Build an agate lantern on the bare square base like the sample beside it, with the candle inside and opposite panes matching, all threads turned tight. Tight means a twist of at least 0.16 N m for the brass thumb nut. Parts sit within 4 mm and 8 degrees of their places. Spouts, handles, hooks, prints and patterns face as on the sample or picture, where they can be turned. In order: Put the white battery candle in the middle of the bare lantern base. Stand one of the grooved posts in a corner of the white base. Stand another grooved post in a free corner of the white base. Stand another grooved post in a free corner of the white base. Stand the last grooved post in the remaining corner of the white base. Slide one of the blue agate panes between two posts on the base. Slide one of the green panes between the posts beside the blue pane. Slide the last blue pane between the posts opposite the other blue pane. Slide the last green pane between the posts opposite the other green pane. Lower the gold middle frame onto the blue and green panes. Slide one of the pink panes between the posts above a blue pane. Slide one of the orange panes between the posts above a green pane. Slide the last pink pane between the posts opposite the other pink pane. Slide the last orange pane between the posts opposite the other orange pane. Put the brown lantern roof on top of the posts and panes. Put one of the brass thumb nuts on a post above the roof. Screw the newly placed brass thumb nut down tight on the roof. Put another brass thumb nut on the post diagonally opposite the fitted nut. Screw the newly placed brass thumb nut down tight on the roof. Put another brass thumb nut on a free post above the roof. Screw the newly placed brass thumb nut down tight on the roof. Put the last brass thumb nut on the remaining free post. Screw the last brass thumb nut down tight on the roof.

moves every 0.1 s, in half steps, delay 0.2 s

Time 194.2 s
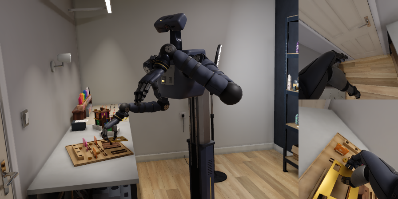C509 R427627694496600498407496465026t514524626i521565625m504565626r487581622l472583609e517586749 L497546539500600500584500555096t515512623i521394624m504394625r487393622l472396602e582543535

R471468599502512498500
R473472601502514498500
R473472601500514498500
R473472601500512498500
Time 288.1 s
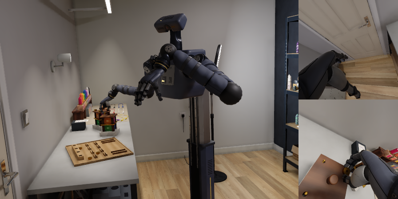C509 R400610815500600501407499538019t515530624i524565625m506564625r490540561l479539555e492570769 L497545540500600500584500555096t515512623i521394624m504394625r487393622l472396602e581543535

R500500500500606500500t501510498i499494499m500493498r500501497l500501498
R500500500500610500500l500500498
R498502500500612500500t501510497l500501498
R498502500500612498500r499501499
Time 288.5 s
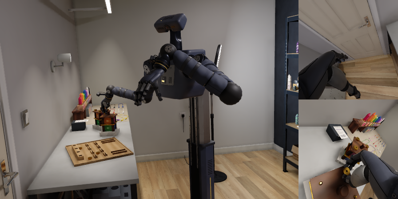C509 R400610815499600501461499592018t515531624i524564625m507564625r490541558l479541552e483576760 L497545539500600500584500555096t515512623i521394624m504394625r487393622l472396602e581543535

R500502500498612498500t501508498i499497499m499495498l500501499
R500500500498606498500t501507498r500501499
R500500500499588496500t501509498i499496499r500501499
R502500500500562498500t501510497
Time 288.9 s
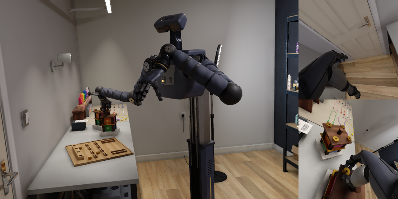C509 R399610815499600501542499591018t515530624i524564625m506563625r490542557l478542551e461570753 L497546539500600500584500555096t515512623i521394624m504394625r487393622l472396602e581543535

R502500498500532500500i499495498m500494497r500501499
Rm500494498
hold
hold
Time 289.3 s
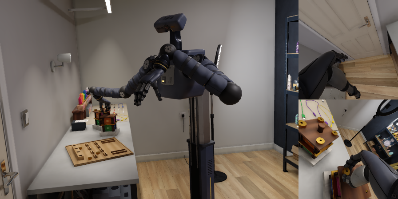C509 R399610815500600501566499575018t516530624i523564625m506563625r490543556l478542551e451562752 L497546539500600500584500555096t515512623i521394624m504394625r487393622l472396602e581543535

R502500500500496498500t500506499i500497500m500497499
R502498500500494498500t500501500i500499500m500499500
R502498500500494500500t500499500i500501500m500501500
R502500500500494500500t500498500i500503500m500503500
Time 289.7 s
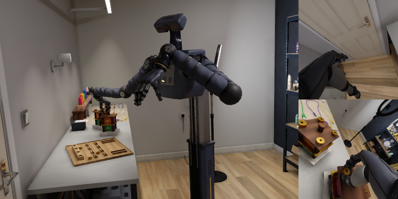C509 R400610815501600501564498577019t516530624i524564625m506563626r490543556l478542551e452562752 L497546539500600500584500555096t515512623i521394624m504394625r487393622l472396602e581543535

R500500500500492500500t500497500i500504500m500504500
R500500498500490500500t500497500m500504500
R500500498500476500500m500504500r500499501l500500501
R500500500500456500500t499498500i500501500r500499504l500499504
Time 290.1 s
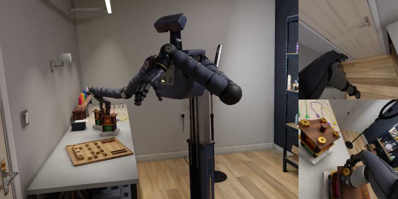C509 R400610815501600501560498580026t516526624i524568625m506567626r490543556l478542551e454564752 L497546539500600500584500555096t515512623i521394624m504394625r487393622l472396602e581543535

R502500502500428502500r500499504l500499503e580548518
R502500500500402502500i500501500r500499507l501498505
R504500501500392500500l500499503
R504500501500390500500r500500504l500500503
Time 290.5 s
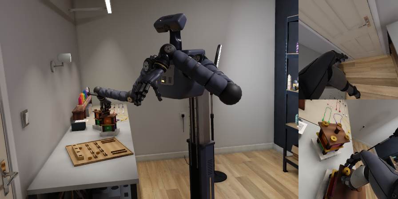C509 R399610815500600501511499599029t515525624i524569625m506569626r490541560l478540554e470574756 L497546539501600500584500555096t515512623i521394624m504394625r487393622l472396602e582543535

R502498502500388500500r500500502l500500502e592500540
R500498502500388502500r500500502
R500500502500394502500
R500500502500402502500r500499501l500500501
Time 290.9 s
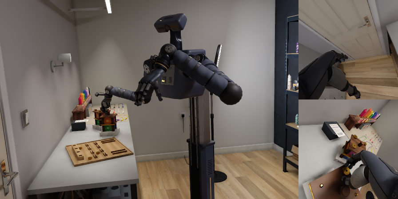C509 R400610815500600501433499574030t515525624i524569625m506569626r490541565l478540558e489575764 L497546539500600500584500555096t515512623i521394624m504394625r487393622l472396602e581543535

R499498504500406502500
R498498504498406502500
R496500501498410502500
R498500502499422504500l501499501
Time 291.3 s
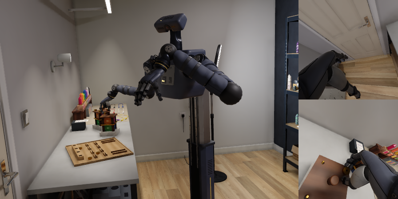C509 R400610815499600501401499511030t515525624i524569625m506569626r490540566l478540559e491566772 L497545539500600500584500555096t515512623i521394624m504394625r487393622l472396602e581543535

R498500500500440502500
R500498500500468500500
hold
hold
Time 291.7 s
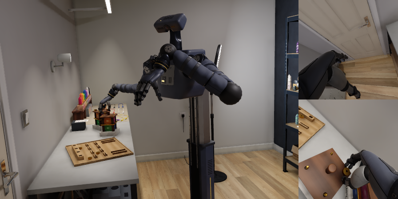C509 R400610815498600500406498467030t515525624i524569625m506569626r490540566l479539560e481558775 L497546540500600500584500555096t515512623i521394624m504394625r487393622l472396602e582543535

hold
hold
R498502500t500502500i500498500m500497500
Rt500505500i500495500m500494500
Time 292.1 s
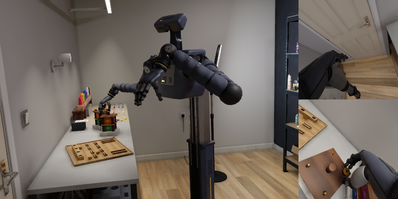C509 R400609815498600500406498467030t515525624i524569625m506569626r490540566l479539560e481558775 L497546539500600500584500555096t515512623i521394624m504394625r487393622l472396602e582543535

hold
R500500498t500505500i500495500m500496500
R500500498498500500500t500503499i500498499m500498499
R500500500498504500500t500507498i500497499m500496498r500501498l500501498
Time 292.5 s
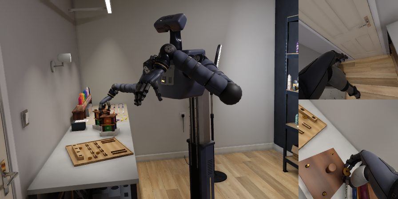C509 R400610815498600500406498467021t515529624i524565626m506564626r490540566l479539560e481558775 L497546539500600500584500555096t515512623i521394624m504394625r487393622l472396602e581543535

R500500500500528500500t501510497i499496499m500495498r500500497l501500497
R502500500500556500500i499496499e550544486
R502500498500576500500t501510498i499495499r500500497l501500497e548558472
R502500498500588500500m500495498r500500497e537558464
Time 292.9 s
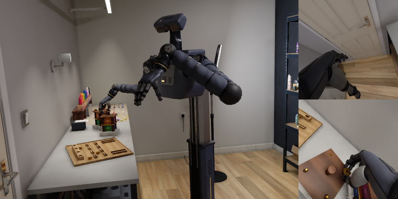C509 R400610815498600499401498488018t515531624i524564625m506563625r491540563l479539557e486562773 L497545540501600500584500555096t515512623i521394624m504394625r487393622l472396602e581543535

R500500498500594500500l500500498
R498500498500596500500i499494498r500500497l500500498
R500500498500598500500
R500500498500604498500t502509497r499500497l500501498
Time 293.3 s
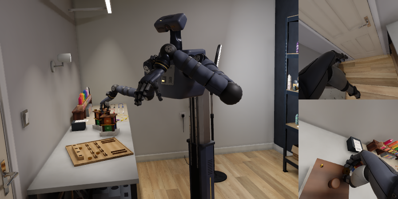C509 R400610815498600501416498554018t515531624i524564625m506563625r491540560l479539555e491573766 L497545539500600500584500555096t515512623i521394624m504394625r487393622l472396602e582543535

R500502498500610498500
R498500500500614498500
R498500500500614498500r500501499l500501498
R498500500500612498500
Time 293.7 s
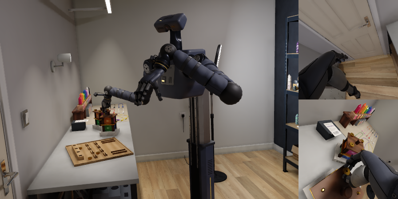C509 R400610815499600501481498598018t515531624i524564625m506563625r490540558l479540553e478577756 L497545539500600500584500555096t515512623i521394624m504394625r487393622l472396602e582543535

R498500500498606498500
R500500500498588498500r500501499l500501499
R502500500498562498500
R502498498500532498500
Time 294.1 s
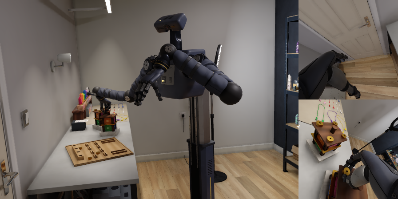C509 R399610815500600502555499584018t515531624i524564625m506563625r490541557l478541551e455567751 L497546539500600500584500555096t515512623i521394624m504394625r487393622l472396602e582543535

Rr500502499
hold
hold
R502500500
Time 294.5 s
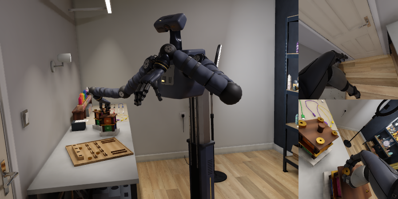C509 R399610815501600502566498575018t515531624i524564625m506563625r490543556l478542551e451562751 L497545540500600500584500555096t515512623i521394624m504394625r487393622l472396602e582543535

Rt502508498i499496499m500496499
R502498500498498500500t501504500i500498500m500498500
R502498500498494500500t500499500i500501500m500501500
R500500500500494500500t499498500i500502500m500502500
R500500500500494500500t499497500i500503500m500504500
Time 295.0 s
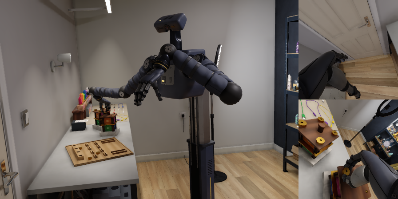C509 R400610815501600501564498577019t516530624i524565625m506563625r490543556l478542550e451562751 L497546539500600500584500555096t515512623i521394624m504394625r487393622l472396602e582543535

R500500500500492500500t500497500i500504500m500504500
R500500500500492500500i500502500
R502500500500480500500t500498500i500501500m500503500r500499502l500499501
R502500500500462500500t500498500i500501500r500498506l501498505
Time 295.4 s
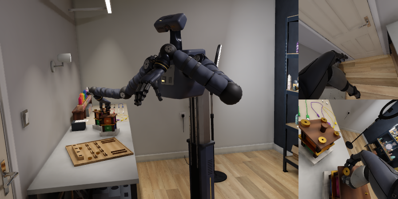C509 R400610815501600501560498580027t515526624i524568625m506567625r490543556l478542550e453564751 L497546539500600500584500555096t515512623i521394624m504394625r487393622l472396602e582543535

R502500500500434500500r500498505l500498504e573552513
R500500500500406502500l501499506
R502500500500392502500r500498503
R504498501500390500500r500498503l501500504
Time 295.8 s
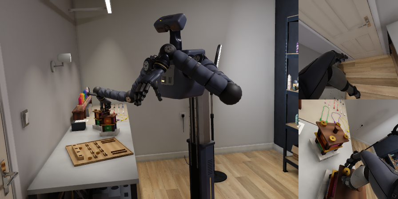C509 R399610815500600501516499599030t515525624i524569625m506569625r490541561l478540555e468574754 L497546539501600500584500555096t515512623i521394624m504394625r487393622l472396602e581543535

R502498502500388500500r500499503l500500502e592504540
R500500502500388502500
R500500502500394502500r500501501l500500501
R498498502500400502500r500501501
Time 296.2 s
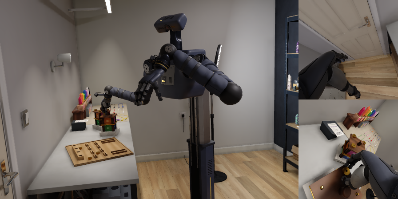C509 R400610815500600501436499577030t515525624i524569625m506569625r490539564l479539559e487576762 L497546539500600500584500555096t515512623i521394624m504394625r487393622l472396602e581543535

R498498502498404502500r500501501
R498500502498406502500r500500501
R498500504498410502500
R498498502500420502500
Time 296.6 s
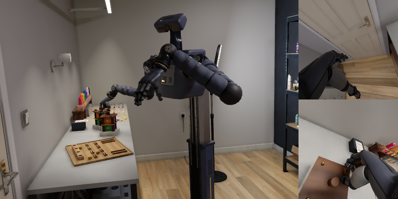C509 R400610815499600501401499514030t515524624i524569625m506569625r490540565l479539560e490567771 L497545539500600500584500555096t515512623i521394624m504394625r487393622l472396602e581543535

R498498500500436502500
R500498500500464500500
R500498500500488500500
hold
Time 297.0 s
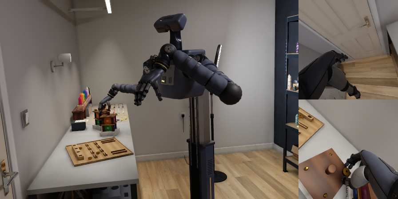C509 R399610815498600500405498468030t515524624i524569625m506569625r491540566l479539560e480558774 L497546540500600500584500555096t515512623i521394624m504394625r487393622l472396602e582543535

hold
hold
hold
R500502500
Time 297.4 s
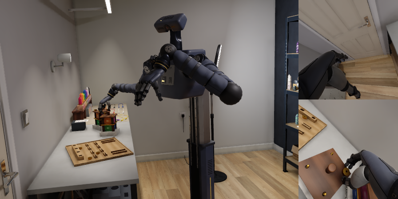C509 R400610815498600500405498467030t515524624i524569625m506569625r491540566l479539560e480558774 L497546539500600500584500555096t515512623i521394624m504394625r487393622l472396602e582543535

R500502500
hold
hold
Rt500504500i500496500m500495500
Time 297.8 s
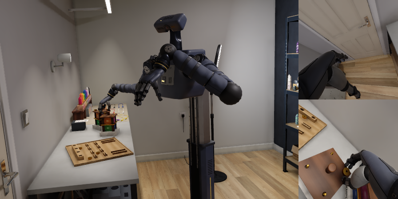C509 R400610815499600500405498467030t515524624i524569625m506569625r491540566l479539560e480558774 L497546539500600500584500555096t515512623i521394624m504394625r487393622l472396602e581543535

R502498498
Rt500504500i500496500m500495500
Rt500504500i500496500m500497500
Rt500503499i500499500m500498499
R500500500500504500500t500506498i499498499m500496498r500501498l500500498
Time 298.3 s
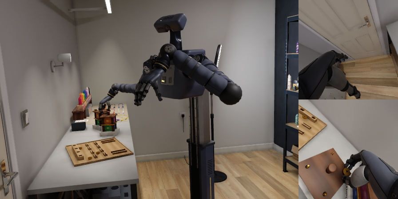C509 R400610815498600500405498468022t515528624i524565625m506565626r491540566l479539560e480559774 L497546540500600500584500555096t515512623i521394624m504394625r487393622l472396602e581543535

R500500500500528500500t500507498i499498499m500495498r500500497
R502500500500554500500t500509498i499496499m500494498l501500497
R502498500500574500500r500500497
R502500500500588500500r500500497l501501498e545546476
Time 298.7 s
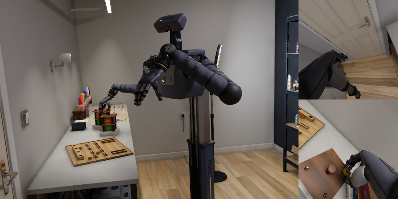C509 R400610815499600500402499482019t515530624i523564625m507564625r491540563l479540558e486563773 L497546540500600500584500555096t515512623i521394624m504394625r487393622l472396602e581543535

R500500498500594500500t501509498i500496499l500500498
R500500498500596500500r499500497l500500498
R500500498500598500500m499493498l500500498
R500500498500604500500r500501497l500501498
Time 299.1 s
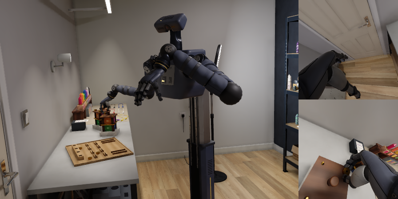C509 R400610815499600501411499546018t515531624i523564625m507564625r491540561l479540555e492572767 L497545539500600500584500555096t515512623i521394624m504394625r487393622l472396602e581543535

R500500500500610498500
R500500500500614498500r500501498l500501498
R500500500500614498500
R498500500498612498500
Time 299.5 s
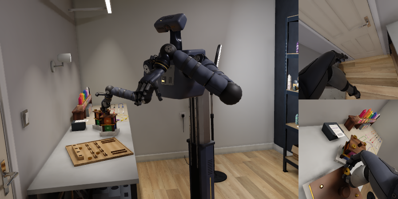C509 R400610815499600501470498595018t516531624i524563625m506564626r491541558l479541553e479576758 L497545540500600500584500555096t515512623i521394624m504394625r487393622l472396602e581543535

R500500500498606498500r500502499l500501499
R502500500500588498500
R502500500500562498500
R502500500498532498500
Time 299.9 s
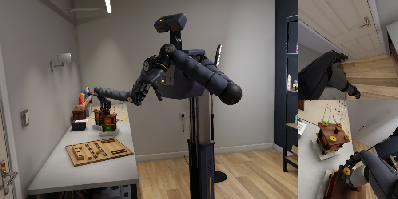C509 R399610815500600501548499588018t516531624i524563625m506564626r490542556l478542551e456567753 L497546539500600500584500555096t515512623i521394624m504394625r487393622l472396602e582543535

hold
hold
hold
hold
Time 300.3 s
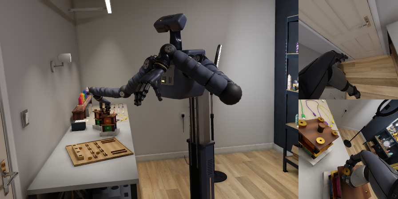C509 R400610815501600501565498576018t516531624i524563625m506564626r490543556l478542551e451562752 L497546539500600500584500555096t515512623i521394624m504394625r487393622l472396602e582543535

hold
R502498498
hold
hold
hold
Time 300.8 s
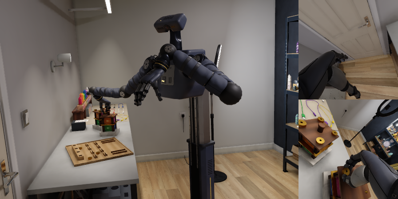C509 R400610815501600501565498576018t516531624i524563625m506563626r490543556l478542551e452562752 L497545540500600500584500555096t515512623i521394624m504394625r487393622l472396602e581543535

R502498498500498500500t499508498i499497499m500495498
R502498498500494500500t500503499i500499500m500498499
R502498498500492500500t500499500i500501500m500501500
R502498498502494500500t500498500i500502500m500502500
R502498500502494500500t500497500i500503500m500503500
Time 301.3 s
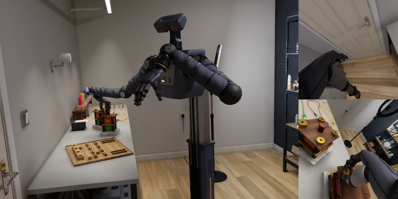C509 R400610815501600501563498578019t516530624i524564625m506564626r490543556l478542551e453563752 L497546540500600500584500555096t515512623i521394624m504394625r487393622l472396602e581543535

R500498500500490500500t499496500i500504500m500504500
R500500500500476500500i500502500
R500502500500458500500i500501500m500503500r500499502l500499501
R500502500498428500500i500501500r500497503l501498505
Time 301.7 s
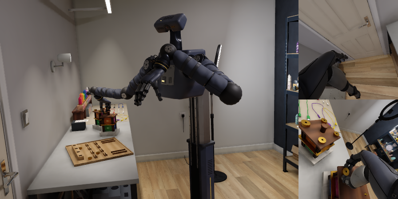C509 R400609815501600501557498582026t516526624i524567625m506568626r490543556l478542551e456567753 L497546539500600500584500555096t515512623i521394624m504394625r487393622l472396602e581543535

R502500500498402500500t499499500r500498506l500499503e602548525
R504498501500392502500r500499504l501498505
R502498502500390502500i500501500r500500503l500499504
R500498502500388502500r500500502
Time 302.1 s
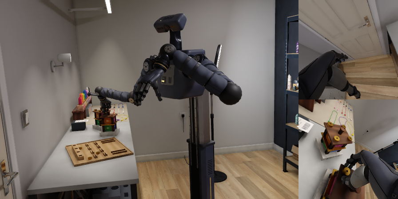C509 R400610815501600501501499600029t515525624i524569625m506570626r491540560l478540555e476576757 L497546539501600500584500555096t515512623i521394624m504394625r487393622l472396602e581543535

R500500502500390502500r500500502l500500502e575482544
R500500502500396502500r500500502
R500500502500402502500r500500502l501500501
R500500502498404502500r500500502
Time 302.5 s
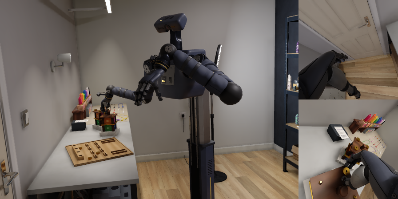C509 R400610815500600501426499568030t515524624i524569625m506570626r491540563l478539558e491573766 L497546539500600500584500555096t515512623i521394624m504394625r487393622l472396602e582543535

R498498502498406502500
R496498501498412502500
R498500502500422502500
R498500500500440502500
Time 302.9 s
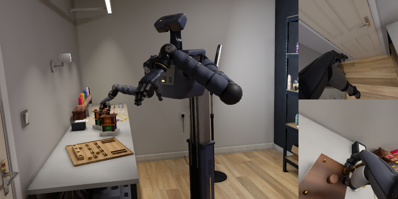C509 R400610815499600500400499502030t515524624i524569625m506570626r491540565l479539559e488563773 L497545540500600500584500555096t515512623i521394624m504394625r487393622l472396602e582543535

R498498500500470502500
R500498500500492500500
hold
hold
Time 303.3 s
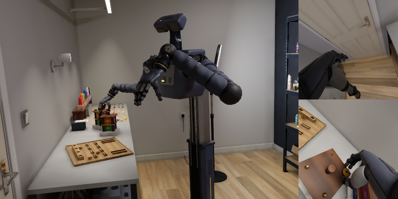C509 R399610815498600499405498468030t515524624i524569625m506570626r491540565l479539559e481558775 L497546540500600500584500555096t515512623i521394624m504394625r487393622l472396602e582543535

R502500500t500504500i500496500m500494499
R502502500
Rt500504500i500496500
R502500500t500504500i500496500m500497500
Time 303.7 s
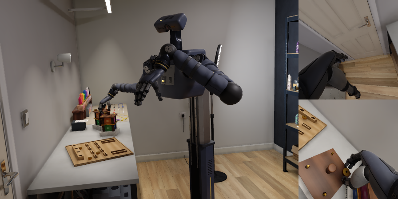C509 R400610815498600499405498468026t515526624i524568625m506567625r491540565l479539559e481558775 L497546539500600500584500555096t515512623i521394624m504394625r487393622l472396602e582543535

Ri500499500
R502500498500504500500t500507498i499498499m500497499r499500498l500500498
R502500498500528500500r500500497
R502500500500554500500t501508498i499496499m500495498l501500497
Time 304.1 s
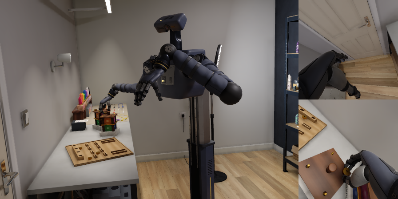C509 R400610815498600499405498468020t515529624i524565625m506564626r491540565l479539559e482558774 L497546539500600500584500555096t515512623i521394624m504394625r487393622l472396602e582543535

R502500500500574500500m500494498r500500497e555544483
R502500498500588500500r500500497l501500498
R500500498500592500500i500495499l500500498
R500500498500592500500t501508498m499493498r500500497l500500498e504536470
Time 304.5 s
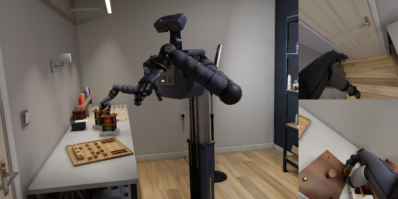C509 R400610815499600500401499512019t515531624i523564625m507564625r490540562l480539556e493567771 L497546540500600500584500555096t515512623i521394624m504394625r487393622l472396602e582543535

R500502498500596500500t501509498i499495499l500500498
R500502498500604500500i499495499r500501497l500501498
R500500498498610498500l500501498
R500502498498612498500m500493497l500501498
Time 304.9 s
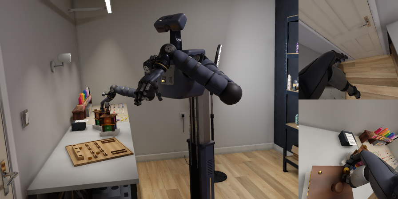C509 R400610815498600501433498574018t515531624i524564625m506564625r491540559l479539554e489575764 L497545540500600500584500555096t515512623i521394624m504394625r487393622l472396602e582543535

R500502500500612498500
R502502498500612498500m500492497r499501499l500501499
R502500498498608498500
R504500499499590496500
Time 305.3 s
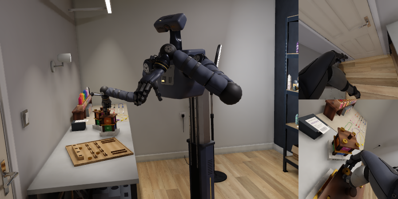C509 R400610815499600502510498599018t514531624i524563625m506564625r491541557l479541552e468573755 L497546540500600500584500555096t515512623i521394624m504394625r487393622l472396602e582543535

R504500499499566496500t504509498r500502499
R504500497498536498500
hold
hold
